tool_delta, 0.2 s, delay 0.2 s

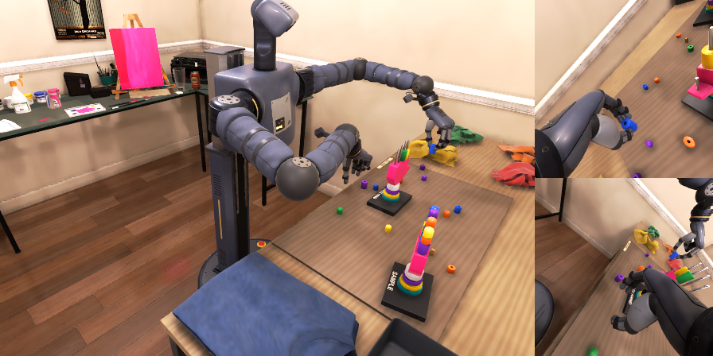R 295 564 971, 3 100 4, 65 -6 76, 52, tips 15 13 124, 24 80 125, 6 80 126, -10 40 66, -22 39 60. L 622 504 1098, 3 100 -4, -53 5 84, 15, tips 14 -30 124, 24 -60 126, 6 -60 125, -9 -41 57, -21 -41 52. Base. Camera 1458, 1 51 86, 100 -1 0

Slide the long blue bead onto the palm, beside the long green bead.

R500500500500500500501t500500500i500499500m500500500r500500500l500500499 L566491430500501511485t502491498i499507498m500504498r499499499l500499500
